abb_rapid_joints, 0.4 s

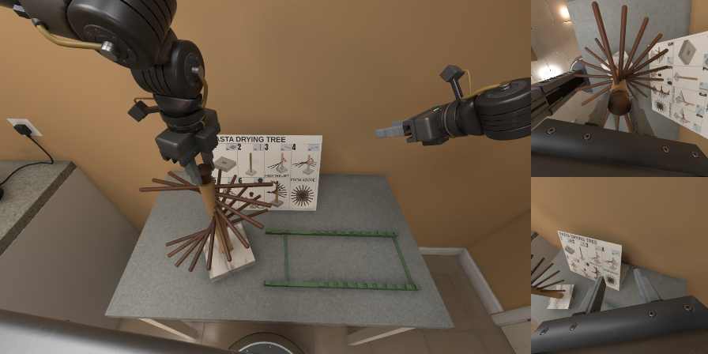R joints 92 55 -76 113 -56 -8 -73, 610 -232 427, 59 49 -64, 64 -77 0, 51. L joints 131 28 -111 127 -67 28 81, 417 183 416, 0 0 -100, 96 -29 0, 34. Torso joints 912. Base. Head 8 48. Camera 128 11 746, 66 9 -74, 14 -99 0
T_ROB_R: MoveAbsJ [92.2,55.4,-76.1,113.4,-56.4,-8.5,-73.0], vmax, fine, tool0;
T_ROB_R: g_MoveTo 50.6;
T_ROB_L: MoveAbsJ [130.9,27.7,-111.3,126.6,-67.5,27.9,81.0], vmax, fine, tool0;
T_ROB_L: g_MoveTo 34.4;
Set_torso [911.7];
Set_base [0.0,0.0,0.0];
Set_head [7.9,48.1];

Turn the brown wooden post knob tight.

T_ROB_L: MoveAbsJ [131.5,27.2,-112.1,126.6,-66.9,28.0,31.4], vmax, fine, tool0;
T_ROB_L: g_MoveTo 25.0;
Set_base [-0.1,0.0,0.0];
